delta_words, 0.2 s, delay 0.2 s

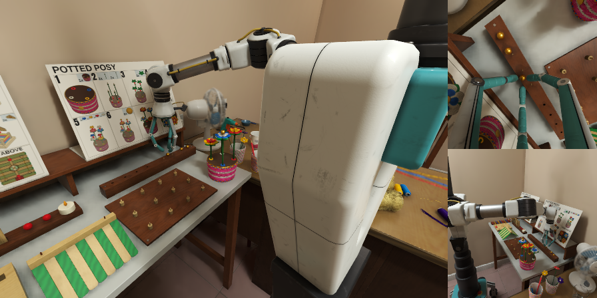R -223 396 763, 0 100 0, -14 0 -99, 22, tips 0 -18 199, 15 9 199, -15 9 199. Base. Camera 459, 2 45 89, 100 -4 0

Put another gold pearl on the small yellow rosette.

R right 1 down 22 tipaway 0 open 1t500500500i501501500m499500500 B500500500
